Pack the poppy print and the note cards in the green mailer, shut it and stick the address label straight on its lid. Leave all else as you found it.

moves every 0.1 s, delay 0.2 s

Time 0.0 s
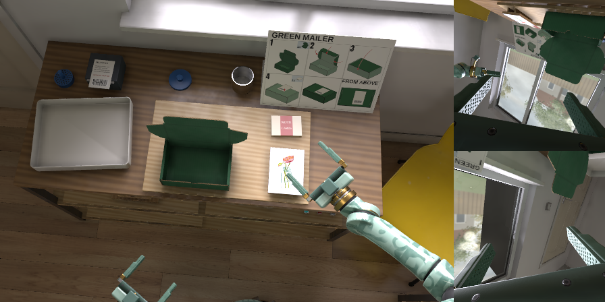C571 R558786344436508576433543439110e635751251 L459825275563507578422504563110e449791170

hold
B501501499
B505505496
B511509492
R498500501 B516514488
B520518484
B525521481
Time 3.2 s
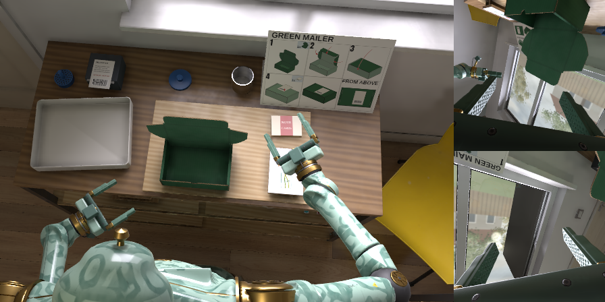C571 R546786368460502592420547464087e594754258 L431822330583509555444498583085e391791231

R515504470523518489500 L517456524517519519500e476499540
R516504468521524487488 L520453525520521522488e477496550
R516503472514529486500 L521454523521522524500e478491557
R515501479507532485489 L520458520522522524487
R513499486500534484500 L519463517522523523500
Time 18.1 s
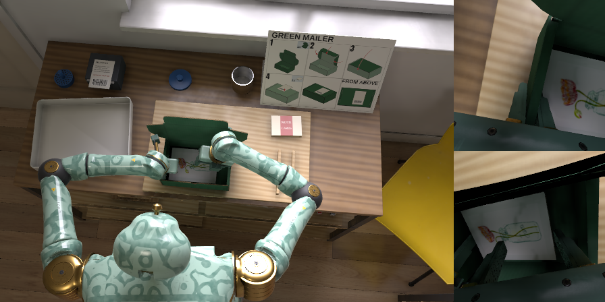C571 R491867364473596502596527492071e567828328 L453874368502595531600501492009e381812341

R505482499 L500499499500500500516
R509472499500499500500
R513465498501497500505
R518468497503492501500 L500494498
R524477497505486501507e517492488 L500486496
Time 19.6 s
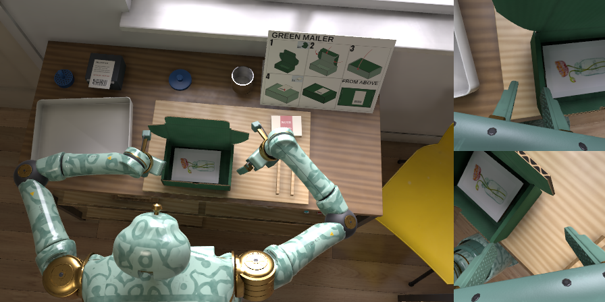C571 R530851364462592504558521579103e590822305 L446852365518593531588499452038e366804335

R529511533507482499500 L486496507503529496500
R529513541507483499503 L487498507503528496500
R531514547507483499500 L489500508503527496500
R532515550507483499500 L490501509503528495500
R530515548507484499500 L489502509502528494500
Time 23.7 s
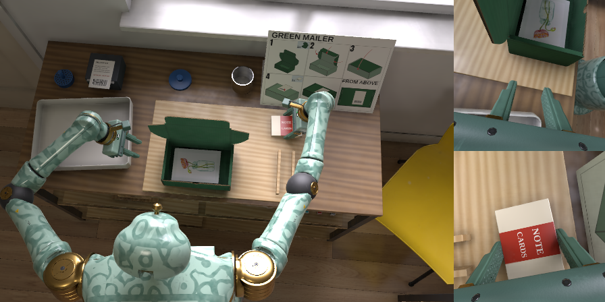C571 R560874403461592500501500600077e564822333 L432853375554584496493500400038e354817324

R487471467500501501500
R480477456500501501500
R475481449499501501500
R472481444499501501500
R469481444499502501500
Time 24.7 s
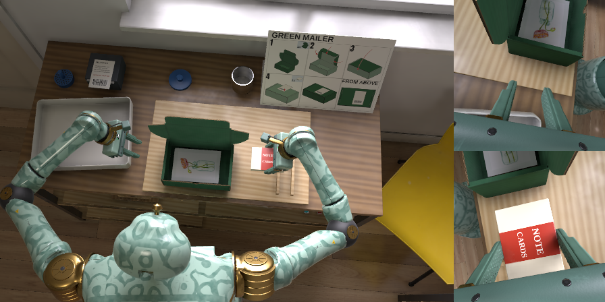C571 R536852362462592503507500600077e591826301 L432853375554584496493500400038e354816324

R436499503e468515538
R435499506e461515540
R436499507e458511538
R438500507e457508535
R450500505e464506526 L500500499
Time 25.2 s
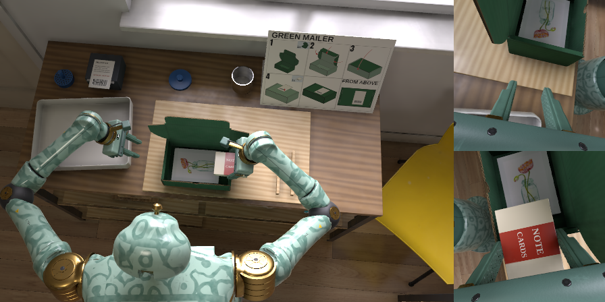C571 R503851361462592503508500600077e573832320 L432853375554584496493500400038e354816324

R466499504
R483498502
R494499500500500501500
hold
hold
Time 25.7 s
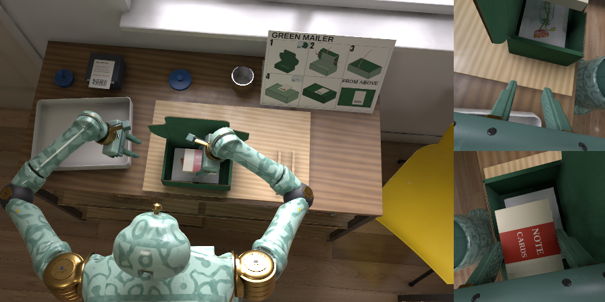C571 R484852363462592503508500600077e562833329 L432853375554584496493500400038e354816324

R499505500
R498513501
R497523502
R496531503
R496531502
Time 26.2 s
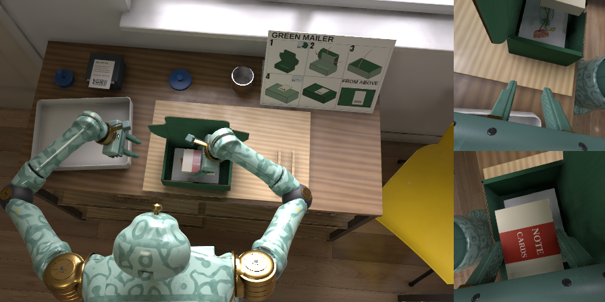C571 R483856363461592503508500600077e560837327 L432853375554584496493500400038e354816324

R496526501e492520489
R498519501
R500513500
R500507500
R500504499500500500510
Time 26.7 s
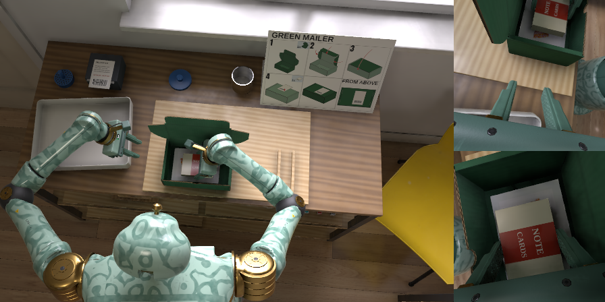C571 R481870364461592503508500600077e557846322 L432853375554584496493500400038e354817324

hold
hold
hold
R500498500
R500490498
R500483497
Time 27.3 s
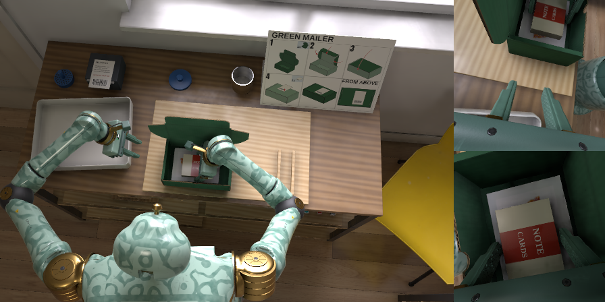C571 R481872364461592503508500600087e557846321 L432853375554584496493500400038e354817324

R500487497
hold
hold
R500499500
hold
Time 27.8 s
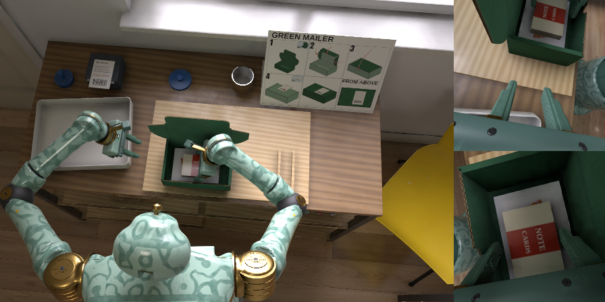C571 R481867363461592503508500600087e558843323 L432853375554584496493500400038e354817324

R500495499e504490501 L500495499e502499499
R500488499501500500500e508476502 L500488499e504493498
R500481499e509464501 L500481499e505485496
R500476499e508460500 L500476499501500500500e505479496
R500472499e506459500 L500472499e505477496
R500473500e504463499 L500474499e505477497
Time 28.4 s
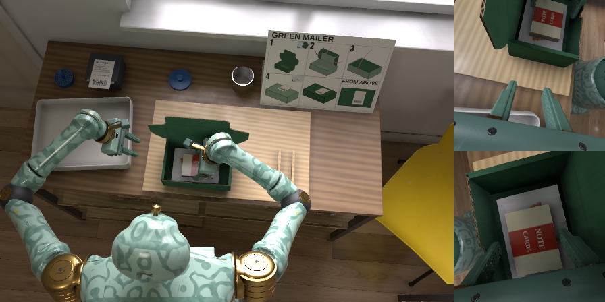C571 R481862363461592503508500600087e561834324 L432848375554584496493500400038e355813323

R501477500e502468497 L500477500e505478497
R501478499e502470497 L500478500e505479497
R500479499e501472497 L500480499e505480497
R500481500e500474496 L500481499e505481496
R500480500e499473496 L500479500e505480497
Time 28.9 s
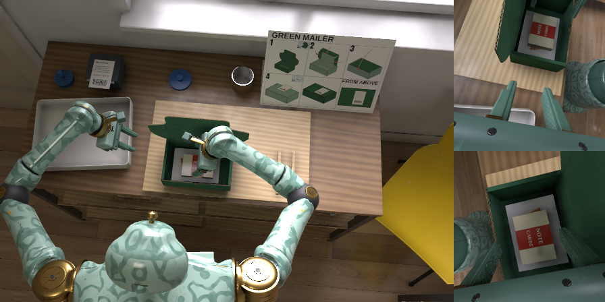C571 R482848363461592503508500600087e563814324 L432835375554584496492501400038e358801321

R500478499e500472497 L500478500e505479497
R500479499e500474497 L500480499e505481497
R500482500e499476496 L500483500e505482497
R500482500e499475497 L500483500e506481497
R500484500e499475496 L500484500500500500500e506483497
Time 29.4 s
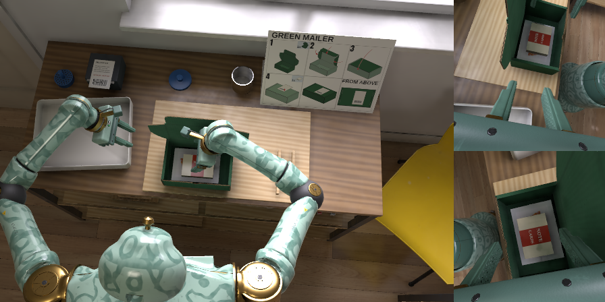C571 R482837363461592503508500600087e562797321 L432823375554584496492500400038e361788319

R500489500e499481497 L500489499e506488497
Re500490499 L500497500
R500500500
hold
L500497500500500500500
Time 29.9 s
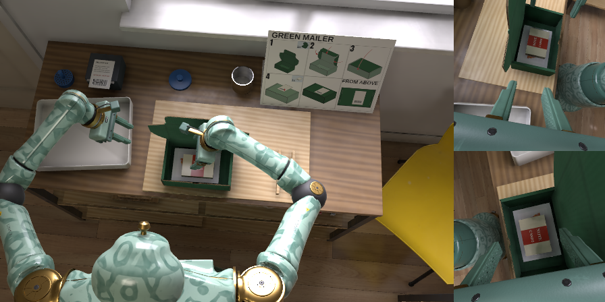C571 R481832363461592503508500600087e562789320 L432818375554584496492500400038e363784317

hold
R502499499500500500496
R509498499500500501500
R520496498500500502485
R536492496500500504500
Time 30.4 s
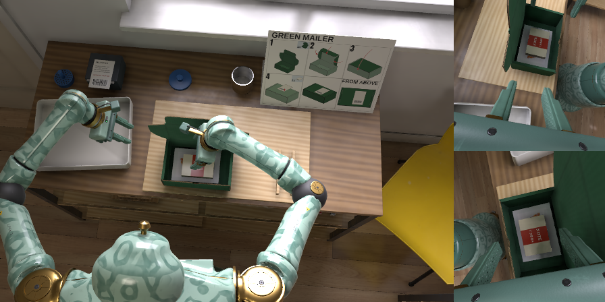C571 R482831363461592503508500600086e562789320 L432818375554584496492500400038e363783318

R549490495500500506486
R557489495500500507500
R559489496500500506486
R557489498501500506500
R551490503500500506496
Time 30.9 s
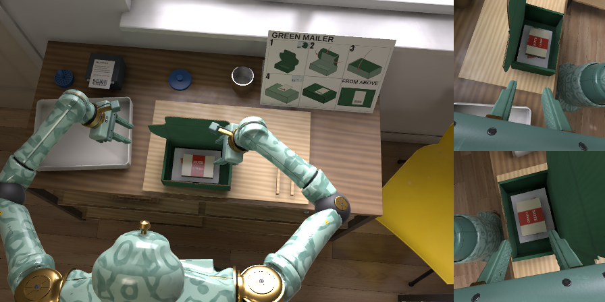C571 R503828362454589503508500600057e579787308 L432818375554584496492500400038e363783318

R538494512500500504500
R525498523500500502500 L502501502
R512501532500500501500 L509506513
R502502534 L516511524
R499503528 L520513529
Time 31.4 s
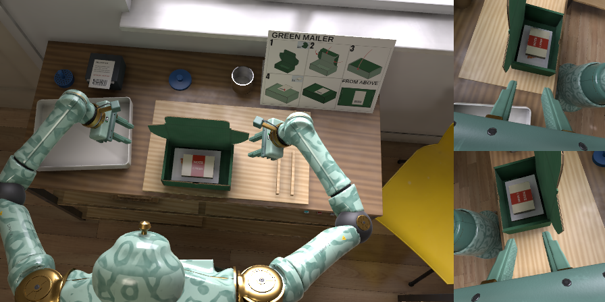C571 R527824369446584504508501600040e585784302 L433818376554584496492500400038e365784319

R499502518 L519512526
R499500508 L511506515
L503501505
hold
L500499500500500500500
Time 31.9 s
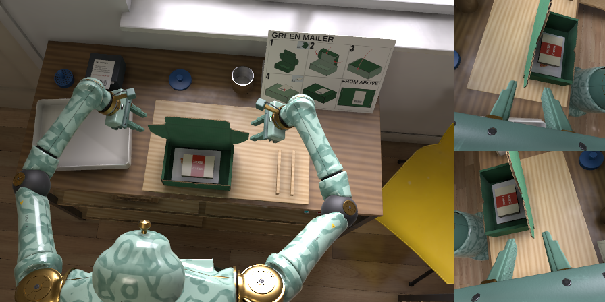C571 R527825379445584504508501600040e580785308 L441824388554584495492499400038e379784325

hold
hold
L500500499
hold
L500500498
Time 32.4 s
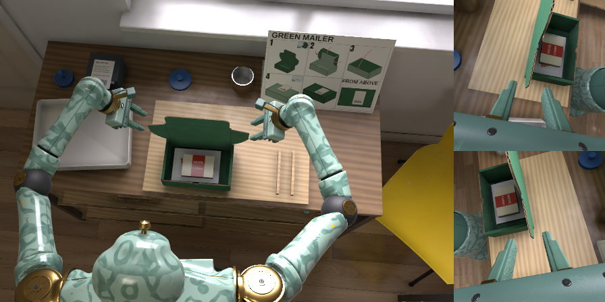C571 R527825379446584504508501600040e580785308 L441824388554584495492499400038e379784326

L500499498
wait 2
R499500500 L501500500
R496506500 L504506499
R492513500 L508513498
R490517500 L510516498
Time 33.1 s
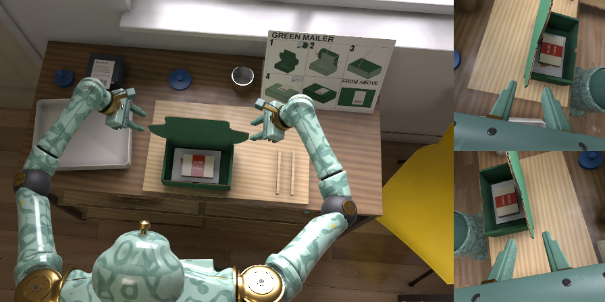C571 R527825379446584504508500600040e580785308 L441824387554584495492499400038e379784325

R490516501 L510515499
R491514500 L509514498
R492512500 L508512498
R495509500 L505508499
R497505500 L503505500
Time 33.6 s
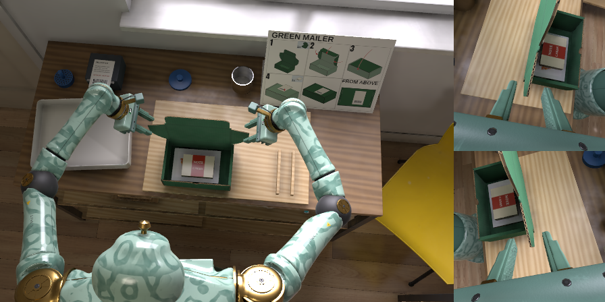C571 R522833380446584504508501600040e577789309 L446832387554584495492499400038e382788325

R498502499 L502502499
L501500499
hold
R500499500500500500460 L500499500500500500461
hold
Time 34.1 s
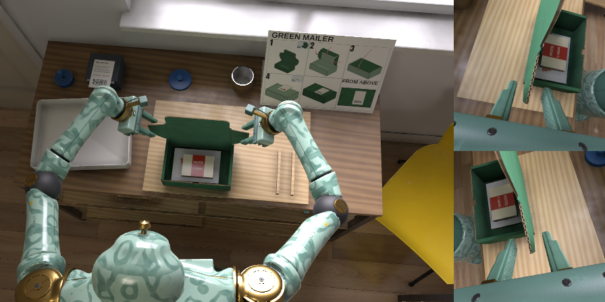C571 R520836380446584504508501600040e576790309 L447834387554584495492499400038e384790325

hold
hold
hold
hold
R499499497501503500500 L500499497500497500500
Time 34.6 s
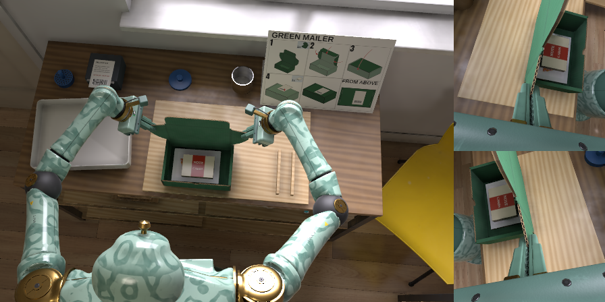C571 R520836380446584504508501600002e576790310 L447834387554584495492500400002e384790325

R499499496501506500500 L500499496501493500500
R498499493502511500500 L500499493501488500500
R498500491502517500500 L500500490502484499500
R497500490503520500500 L501500489502481499500
R497500490503520501500 L502501489502480499500
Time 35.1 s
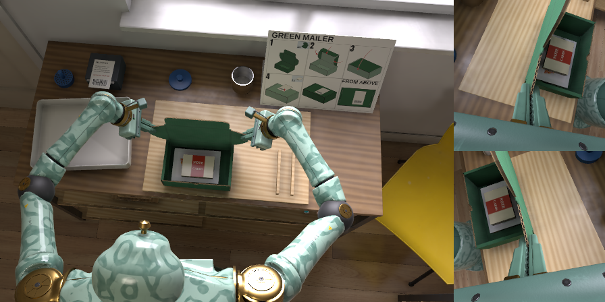C571 R520836378447584513521499598002e579791306 L447834385554584505506502400002e379791323

R497501490504520501500 L502501488503479499500
R496501490504520501500 L502501488503479498500
R495501489504520501500 L503502488503480498500
R495502490505520502500 L504503489504480498500
R494502490506520502500 L504503489504480497500
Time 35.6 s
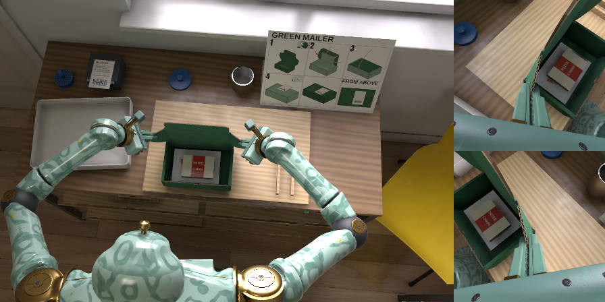C571 R518836373455581537556493582002e587791295 L448835380549581531543508410002e367795315

R494503490505520502500 L505503489504481497500
R493503491505520503500 L505504490504481496500
R493503492505520503500 L506504490504481496500
R493503493505519503500 L506504491504481495500
R493503494505519504500 L507504492504480495500
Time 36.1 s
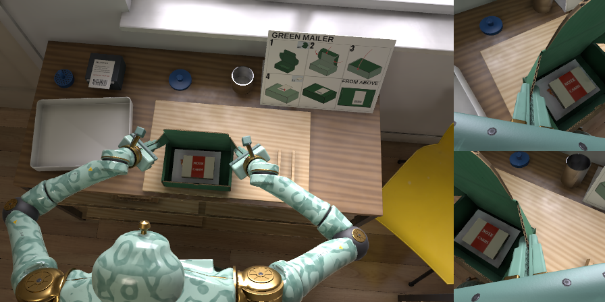C571 R515838367471574560584489554002e588795289 L450836374538574556574512434002e366802310

R492503495505519504500 L507504493503481495500
R492503495505519505500 L507504494503481494500
R492504496505519505500 L507505494504481494500
R492505495506518505500 L507505493505482494500
R493507494509517505500 L507507492508484493500
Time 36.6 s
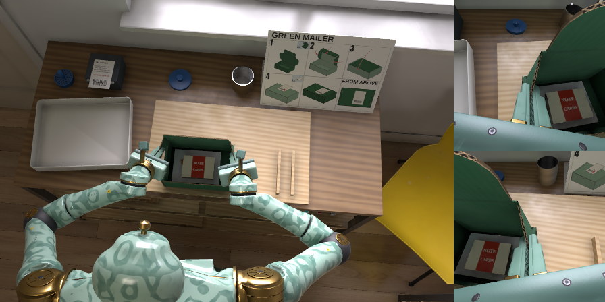C571 R511839364493565575599494514002e577812286 L454838370518565574595507471002e378817303

R494509492512514504500 L505509491511486493500e514518483
R495512491515510502500 L503513490514490494500e505513483
R497514490518506501500 L501515489517494495500e498510482
R498516489519503499500 L500517489519498497500e495508483
R499517490519501498500e499505486 L499518490519499498500e496507486
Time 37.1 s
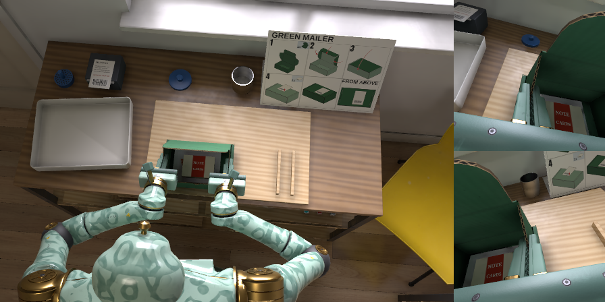C571 R508844359508543590600501491002e568824277 L456843365506543590600499494002e384826294

R499517492519500498500e497505490 L499519491519500498500e499506488
R500516494518500498500e493506492 L499518493518500498500e502506490
R500512495513500498500 L499514494513500499500
R500507497508500499500 L499509496508500500500
R500503499 L500505498504500500500
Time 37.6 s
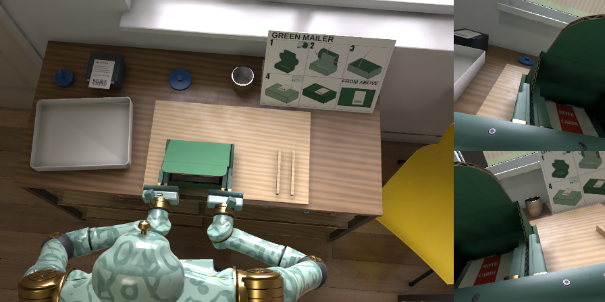C571 R508852355509512599600502491002e567826272 L456851361506512599600498494002e384829289

hold
hold
L500500500
hold
R499499500500500500500
hold
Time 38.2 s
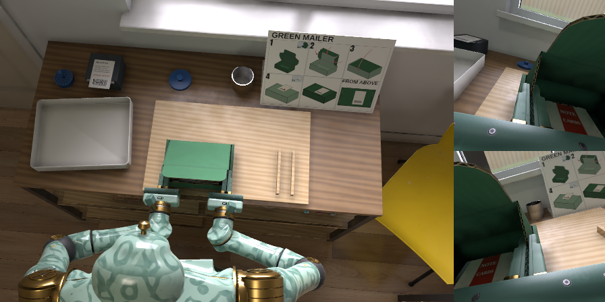C571 R508853355509507599600502491002e566827271 L456852360506507600600498494002e385830287

L500500500
R500500500
hold
hold
L500500500500500500514
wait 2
L500499500
hold
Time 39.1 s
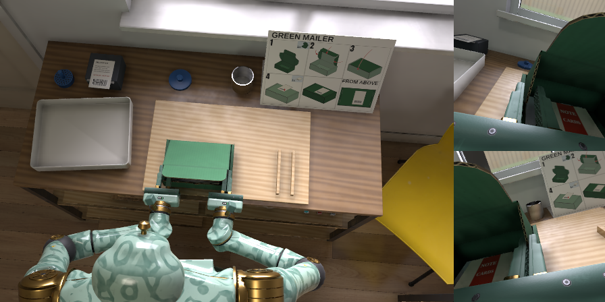C571 R508853355509507599600502491002e566827271 L456852360506507600600498494016e385830287

L499499497
L499500492
L498500483
L498498474
L495497473499502504500
L491496480498506510500e479493498
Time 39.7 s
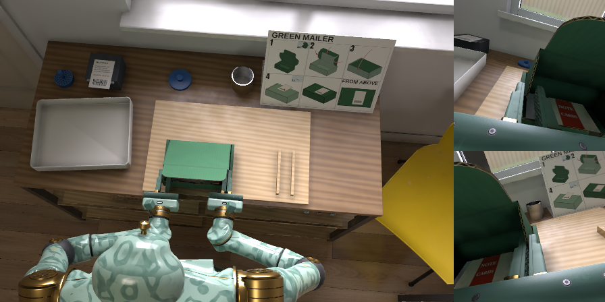C571 R508853355509507599600502491002e566827271 L455852353506507600600498494016e383831283

L487495489497509517500e471485509
L485494495496511522500e467479514
L484494498496513524500e466475516
L483493499496514524500e467472516
L485491499495514524500e470470517
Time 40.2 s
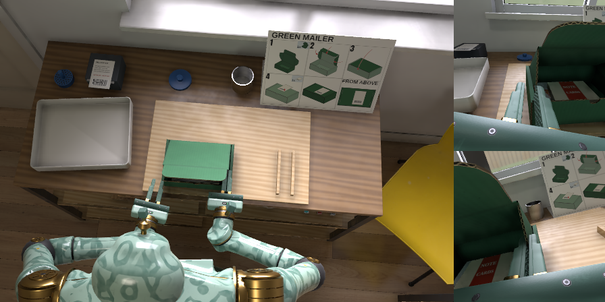C571 R508853355509507599600502491002e566827271 L449849347519518596593529476016e368823287

L489487499495515523508
L495482500494517521500
L500476500493519519511
L504471501492521518500e484454526
L508468501491522518507e490448530
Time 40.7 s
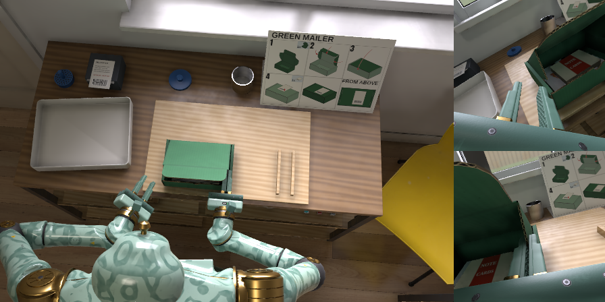C571 R508853355509507599600502491002e566827271 L444842347533537587566556450031e356809294

L513467502491522518500e499448533
L518469502491520516508e508449534
L525474503492517514500
L531479505493515512507
L539486506493511510500
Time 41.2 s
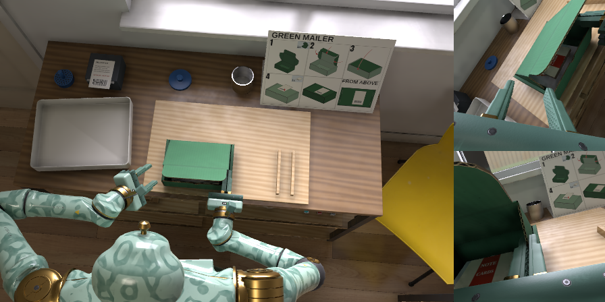C571 R508853355509507599600502491002e566827271 L451826348546562563523560424046e353783310

L548490508494508508507
L553493509495507506500
L554494509495506505500
L545495508496505504500
L532496505498503503500
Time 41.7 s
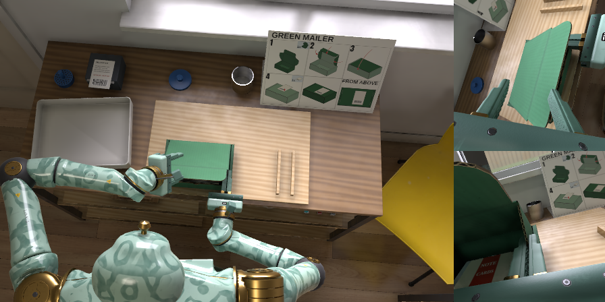C571 R508853355509507599600502491002e566827271 L478819353545577545497552415060e382767330

L517498503499502502500
L506499501499501500503
hold
hold
hold
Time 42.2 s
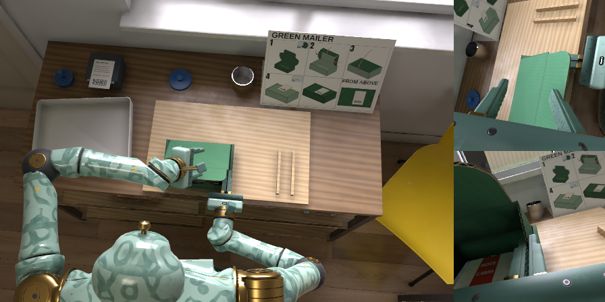C571 R508853355509507599600502491002e566827271 L487818354544579542493549413063e391765332

hold
L500509499
L500518498500499500500
L500522496
L500521494
L500521495e503511499
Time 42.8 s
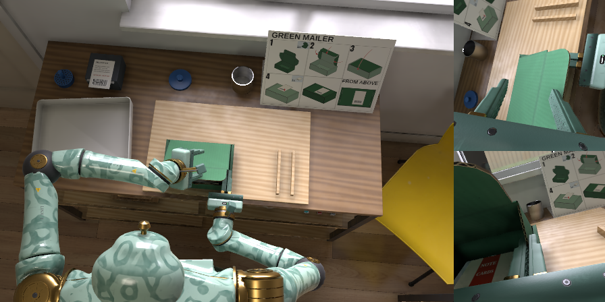C571 R508853355509507599600502491002e566827271 L487823354544579542494549413062e391769332

L500523497
L500524499
L500524501
L500522504
L500519506
